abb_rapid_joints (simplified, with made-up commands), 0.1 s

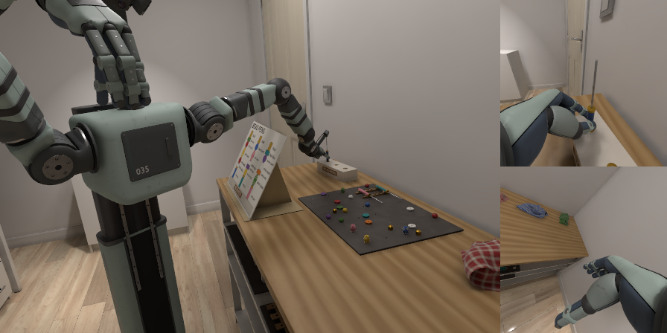R joints 158 27 53 78 75 -32 -44, 516 -220 467, 0 0 -100, 100 0 0, 81, tips 13 -10 103, 18 89 104, 3 90 105, -11 90 102. L joints 150 70 -62 77 24 25 93, 81 851 74, 34 72 -61, 90 -44 -1, 0, tips 12 -31 105, 14 -49 105, 5 -38 53, -8 -36 47. Torso joints 730. Base. Camera 886 -377 482, -70 65 -28, 70 71 -9
T_ROB_R: MoveAbsJ [158.3,26.7,52.9,77.6,74.8,-31.6,-43.9], v10, fine, tool0;
T_ROB_R: g_MoveTo 80.6;
T_ROB_R: Set_thumb [12.5,-10.3,103.3];
T_ROB_R: Set_index [17.8,89.0,104.3];
T_ROB_R: Set_middle [3.3,89.6,105.3];
T_ROB_R: Set_ring [-10.6,89.9,102.2];
T_ROB_L: MoveAbsJ [149.6,69.8,-62.2,77.0,23.7,24.8,92.6], v10, fine, tool0;
T_ROB_L: g_MoveTo 0.2;
T_ROB_L: Set_thumb [12.2,-30.7,104.5];
T_ROB_L: Set_index [13.7,-49.1,105.3];
T_ROB_L: Set_middle [5.5,-37.8,53.1];
T_ROB_L: Set_ring [-8.4,-35.8,46.7];
Set_torso [730.1];
Set_base [0.0,0.0,0.0];

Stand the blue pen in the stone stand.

T_ROB_L: MoveAbsJ [149.3,70.7,-61.4,76.2,24.1,25.1,92.1], v40, fine, tool0;
T_ROB_L: g_MoveTo 0.0;
T_ROB_L: Set_thumb [13.6,-41.3,101.1];
T_ROB_L: Set_index [15.0,-38.5,101.7];
T_ROB_L: Set_middle [5.5,-37.8,52.9];
T_ROB_L: Set_ring [-8.4,-35.9,46.6];
